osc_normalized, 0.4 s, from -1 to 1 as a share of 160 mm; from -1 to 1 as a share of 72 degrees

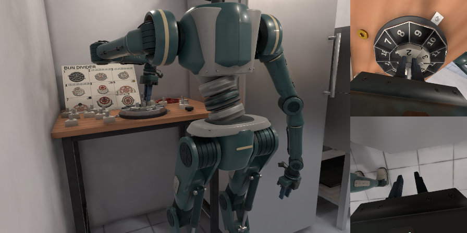R 77 -428 442, 24 2 -97, 7 -100 0, 30. L 459 164 957, -6 18 -98, -96 -28 0, 15. Base. Camera -743 468 1131, 91 -35 -22, -36 -93 -4

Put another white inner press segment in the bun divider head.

[0.000, 0.000, 0.000, 0.000, 0.000, 0.000, 0.45, 0.000, 0.001, -0.109, 0.000, 0.000, 0.000, 0.84, 0.000, 0.000, 0.000]
